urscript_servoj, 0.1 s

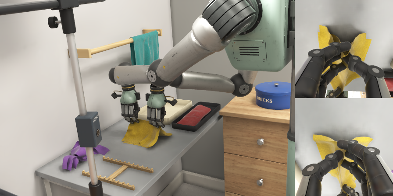R joints 15 -3 -37 95 18 -107 -70, 486 2 848, 6 1 -100, 0 100 1, 0, tips 0 -10 144, 23 -3 143, 0 8 147, -23 -1 146. L joints 50 -13 -9 37 -63 -91 170, 624 -2 847, -5 0 -100, 2 -100 0, 0, tips 0 7 144, 23 3 143, 0 -11 147, -23 1 145. Torso joints 802. Base. Camera -245 1092 1393, 55 -78 -31, -83 -55 -9
servoj([0.2667, -0.0546, -0.6542, 1.6667, 0.3122, -1.8700, -1.2168]) # right
rq_move(254) # right
set_thumb([0.000, -0.010, 0.144]) # right
set_index([0.023, -0.003, 0.143]) # right
set_middle([0.000, 0.008, 0.147]) # right
set_ring([-0.023, -0.001, 0.146]) # right
servoj([0.8682, -0.2273, -0.1573, 0.6437, -1.0959, -1.5820, 2.9615]) # left
rq_move(254) # left
set_thumb([0.000, 0.007, 0.144]) # left
set_index([0.023, 0.003, 0.143]) # left
set_middle([0.000, -0.011, 0.147]) # left
set_ring([-0.023, 0.001, 0.145]) # left
set_torso([0.802])
set_base([0.000, 0.000, 0.0000])

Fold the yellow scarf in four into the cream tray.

servoj([0.2886, -0.0529, -0.6592, 1.7077, 0.3087, -1.9325, -1.2035]) # right
rq_move(255) # right
set_thumb([0.000, 0.004, 0.137]) # right
set_index([0.023, -0.002, 0.143]) # right
set_middle([0.000, -0.001, 0.143]) # right
set_ring([-0.023, -0.008, 0.142]) # right
servoj([0.8911, -0.2530, -0.0620, 0.6507, -1.1921, -1.6671, 3.0221]) # left
rq_move(255) # left
set_thumb([0.000, -0.005, 0.138]) # left
set_middle([0.000, -0.003, 0.144]) # left
set_ring([-0.023, 0.006, 0.143]) # left
